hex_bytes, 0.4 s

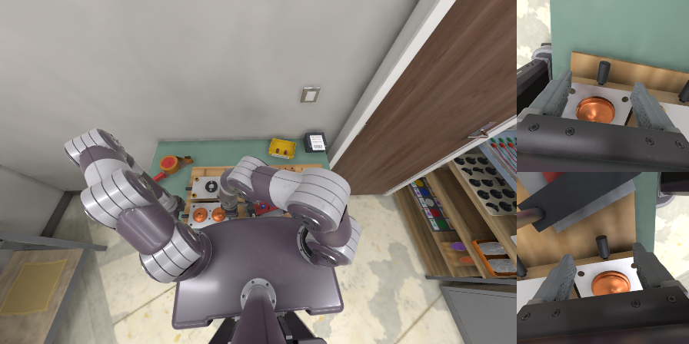R -117 838 245, 0 100 0, 3 0 -100, 79. L -377 835 236, 0 100 0, -3 0 100, 82. Base. Camera 922, 0 87 49, 100 0 0

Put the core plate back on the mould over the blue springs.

81580BA2C8177EE7FF992822806A378057F780198F800800800
